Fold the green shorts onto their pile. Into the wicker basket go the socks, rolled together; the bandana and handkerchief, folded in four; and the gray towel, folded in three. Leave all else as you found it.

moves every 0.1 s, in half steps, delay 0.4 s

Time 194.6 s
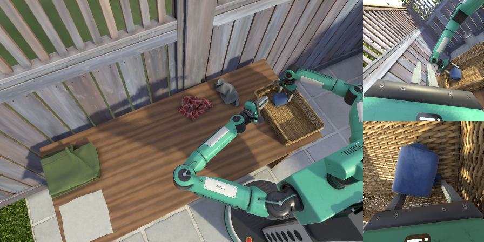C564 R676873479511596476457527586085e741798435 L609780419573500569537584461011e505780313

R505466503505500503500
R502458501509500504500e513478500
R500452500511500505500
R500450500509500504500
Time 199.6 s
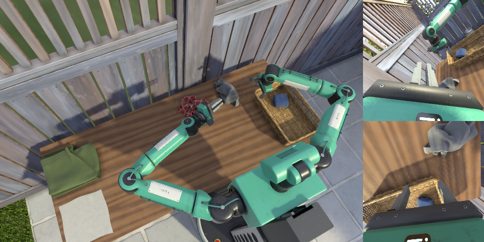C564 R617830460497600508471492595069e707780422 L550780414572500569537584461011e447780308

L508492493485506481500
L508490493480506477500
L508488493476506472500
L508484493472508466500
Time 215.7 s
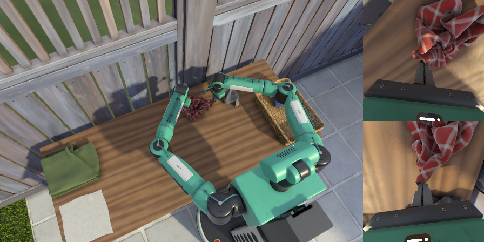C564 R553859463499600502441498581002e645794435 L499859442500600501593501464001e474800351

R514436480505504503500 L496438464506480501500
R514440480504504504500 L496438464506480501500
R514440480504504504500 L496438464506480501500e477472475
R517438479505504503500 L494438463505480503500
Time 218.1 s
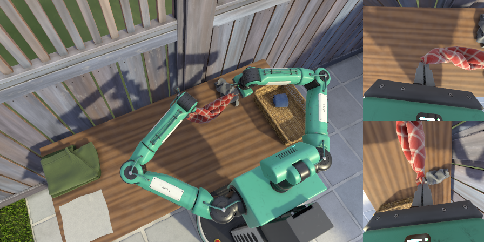C564 R572787431488596524455473585002e668758433 L500787396489596524595503531001e450763314

R518444464504502502500e511456483 L510444458504490500500e504458470
R516450468503502504500e512458481 L508448462504492500500e505458469
R514456471e515454479 L510456467504492500500
R512464477504500502500e512462481 L510464471504494500500
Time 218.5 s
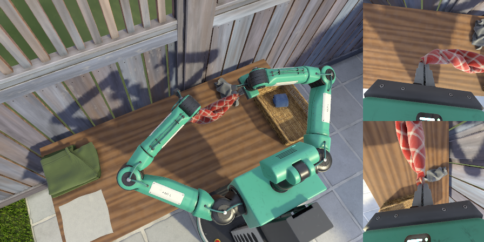C564 R575775423486595528456469584002e670747430 L502775387487595527593502538001e450754307

R509474482 L505474480503496499500
R505484489 L502482487e504486488
R503490495 L501492494500498500500e504486491
hold
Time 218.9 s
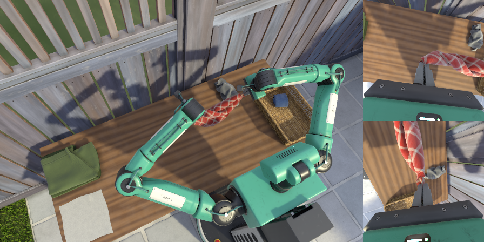C564 R578765417485594529457467584002e673738425 L504765379485594530590500543001e451747301

hold
hold
hold
R503500499
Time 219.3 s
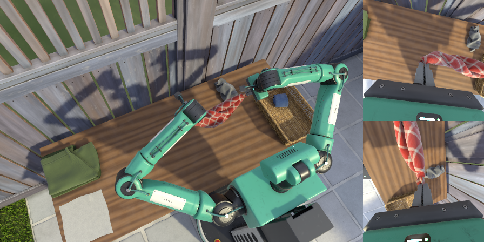C564 R579762415485594530457466584002e673737425 L504762377485594530589500545001e451745299

R505500498 L505498498
hold
hold
L501498498
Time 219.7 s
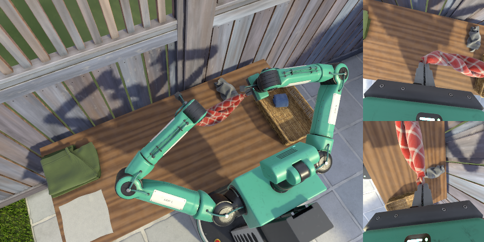C564 R579762415485594530457466584002e673737425 L504762377485594530589500545001e451745299

hold
R501500498
hold
hold
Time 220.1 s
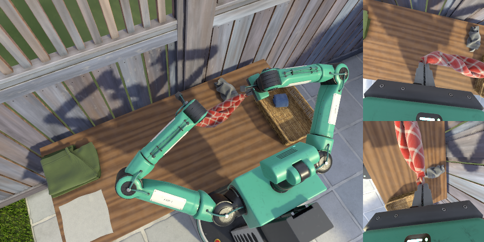C564 R579762415485594530457466584002e674737425 L504762377485594530589500545001e452744299

hold
R503502495500502500500 L501502494500502500500
R505508489498504499500 L500508487497504501500
R508516484496506500500 L499516479496506500500
R512524481494506499500 L498524472494510499500
R515532474492508498500 L496534464490514497500
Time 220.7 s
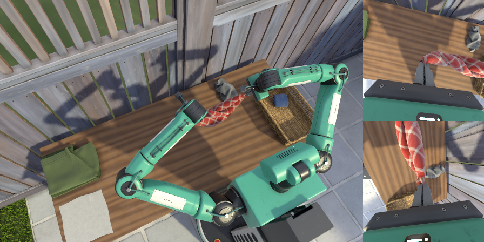C564 R579762415485594530457466584002e673737425 L504762377485594530589500545001e451745299

R516538468490510497500 L495538457488516496500
R519544462488512496500 L493544452487516498500
R519546462487514495500 L494546450487518498500
R521548463487514495500 L492546449487518498500
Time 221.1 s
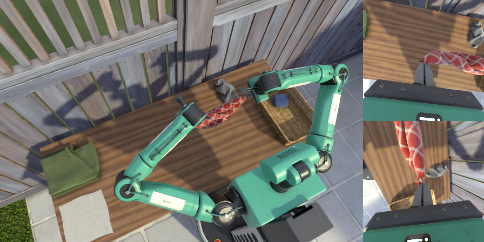C564 R581767412486595528461469587002e674739425 L504767373487595528592501539001e449749295

R522546462487512495500e504512504 L492546449486518497500
R521546463488512496500 L492546449486520497500
R522546462487514495500 L493546447487520498500
R520548461487514495500 L493546447487518498500
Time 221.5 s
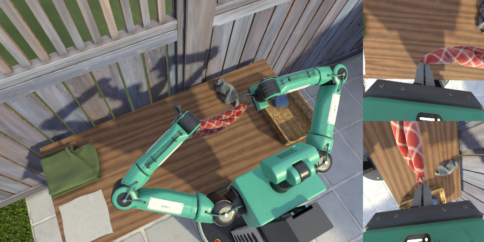C564 R584775405490597522467476592002e675741426 L502775364491597522596502529001e447754289

R519546462487512495500 L494546450487518498500
R518544464488512496500 L493544452488518496500
R519540467488512496500 L494540454488518496500
R517534471490510497500 L495534462489514499500
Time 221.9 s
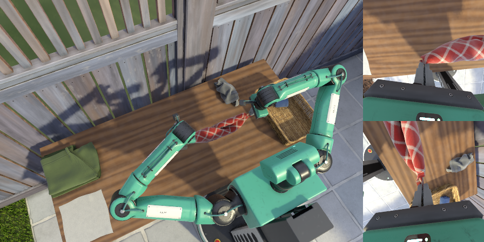C564 R588787397496599512477487596002e675745428 L500787352496599512599502513001e444763278

R513528475492508498500 L496528469491512500500
R511520483494506499500 L498518477494508499500
R507512490 L501510485496506498500
R505504494498502499500 L502504492
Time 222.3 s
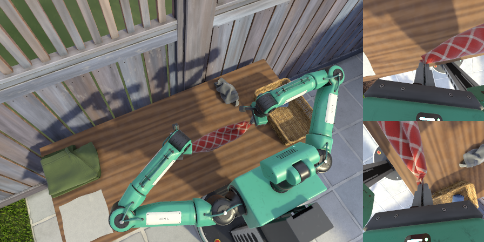C564 R591796390499600504485496599002e676749429 L498796343499600504600501500001e444768269

R504500497
hold
hold
hold
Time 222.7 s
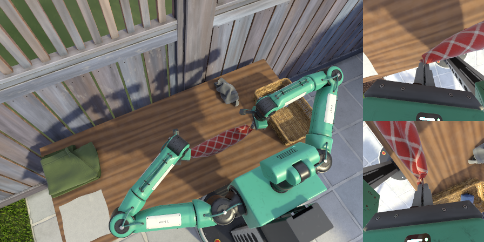C564 R593800387500600500489500599002e676751430 L497800339500600500600500494001e444770266

hold
hold
hold
hold
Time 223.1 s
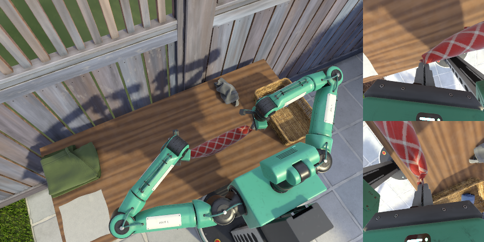C564 R593800387500600500489500599002e676751430 L497800339500600500600500494001e444770266

hold
hold
R503506499e501498498 L502504501
R502512501 L501512503e500500500
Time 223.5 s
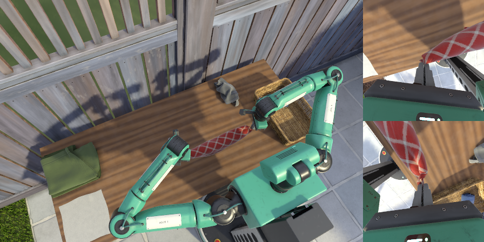C564 R593800387500600500489500599002e676751430 L497800339500600500600500494001e444770266

R500522504 L500522504
R498532508 L498530508
R496542512 L497540510
R495546513501498503500 L495546513
R495548515 L493548514
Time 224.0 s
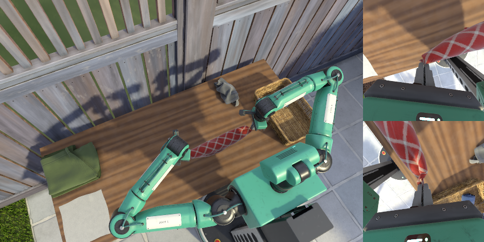C564 R593803387500600500489500599002e676751430 L497803339500600500600500494001e444771266

R494546517 L493546519
R489542521500500500500 L490544524
R488540528 L488540528
R486538531e497520505 L486538531
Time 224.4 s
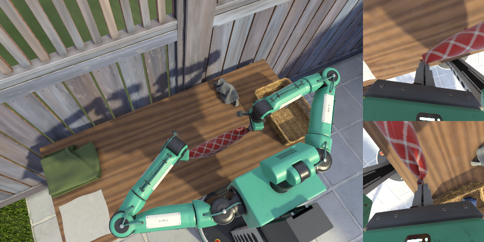C564 R592812390500600500488500599002e676756431 L495811342500600500600500494001e444773266

R486536533 L486536533
R483536534 L485534535e499500529
R483536534 L485534535e497504528
R485536535 L483534534e498510526
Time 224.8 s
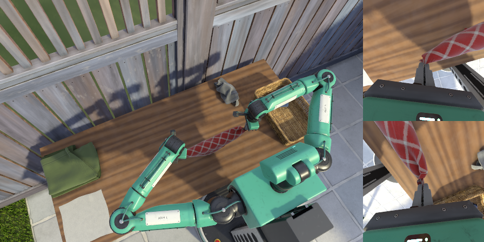C564 R589821395500600500488500599002e675762433 L493821347500600500600500494001e444776269

R486536533 L484536532e499512529
R484536532 L484536532e499512529
R483534534 L485534535e500510531
R483536534 L485536535e500508531
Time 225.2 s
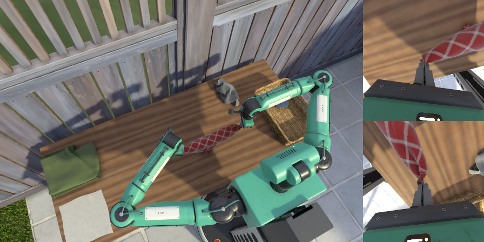C564 R585830404500600500488500599002e673767434 L488830356500600500600500494001e443777275

R485536535 L485536535
R485534535 L485534535
R486536533 L484534532
R484536532 L486534533
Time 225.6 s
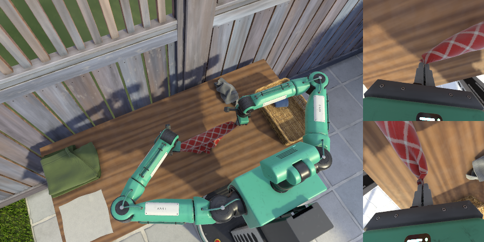C564 R581837411500600500488500599002e671771435 L485837362500600500600500494001e443779279

R483534534 L485536535
R483536534 L485536535
R485536535 L483536534
R485536535e479516503 L483534534
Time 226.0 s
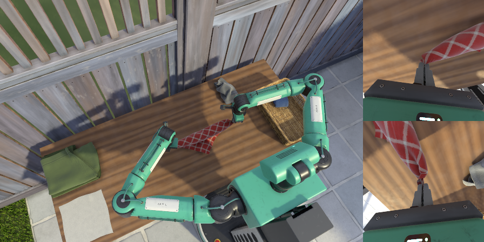C564 R577846419500600500488500599002e668777436 L481846371500600500600500494001e443782286

R485534535 L486534533
R483534534 L486534533
R483536534 L483536534
R483536534 L484536537
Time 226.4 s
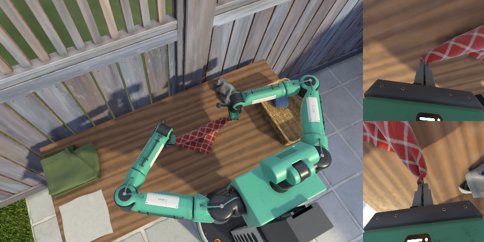C564 R573854427500600500488500599002e665781436 L477854379500600500600500494001e444785292

R485536535 L485534535
R485536535 L486534533e510512538
R485536535 L486534533e510510538
R486536533 L483534534
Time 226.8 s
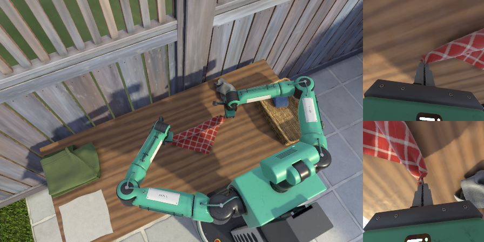C564 R569862434500600500488500599002e661785436 L473862386500600500600500494001e445789299

R486534533 L484534532
R485528530 L485528530
R487526525e474512498 L490526524
R492518516 L493518519
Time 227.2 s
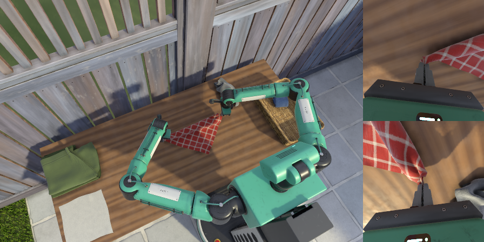C564 R566870442500600500488500599002e656790436 L469870394500600500600500494001e447791306

R495510511 L496510512
hold
R502500501
hold
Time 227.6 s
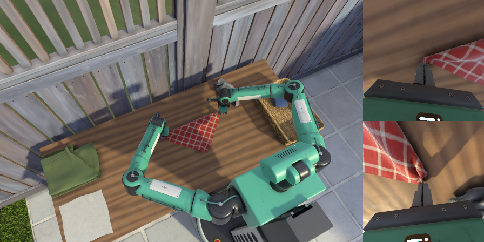C564 R563876447500600500488500599002e652792436 L467876399500600500600500494001e449794311

hold
R503500499500500500510
R503500499500500500527
R503496499
R503488499500500500508
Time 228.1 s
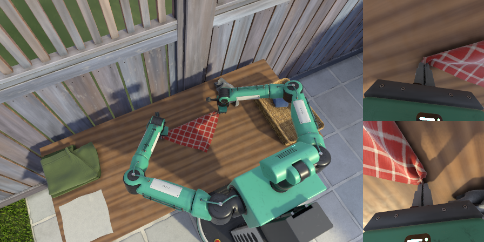C564 R562877448500600501488499599002e651793436 L466876400500600500600500494001e449795312

R503470499
R504454500
R504444500
R504446493500502500503
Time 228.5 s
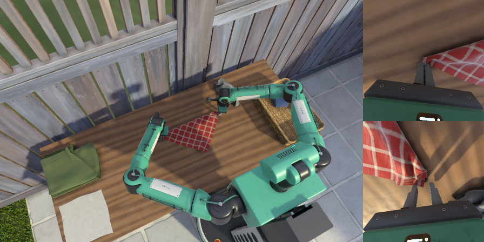C564 R563876448500600500488500599033e652792436 L466876400500600500600500494001e449795312

R497460471500506500500
R488476449500510500500e488484501
R479490431500512500500
R474496422500514500500
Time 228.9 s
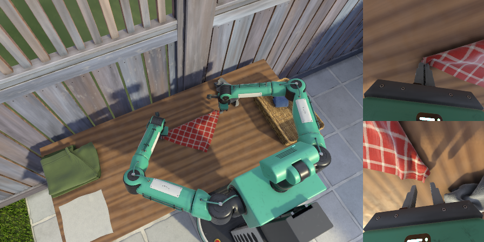C564 R563867448500600501488499599036e653789436 L466876400500600500600500494001e449795312

R475500416500516500500
R475500416498516499500
R475500416497516501500
R475500416499516502500
